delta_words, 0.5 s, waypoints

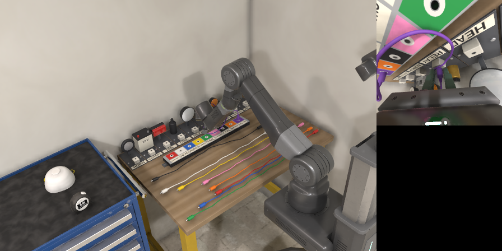R -5 1159 1612, 5 73 69, -100 0 7, 22. Base. Camera 1205, -6 59 80, 100 9 0

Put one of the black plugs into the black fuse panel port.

R right 8 up 106 near 46 tipnear 19 ccw 28 tipright 3 open 10 B500500500
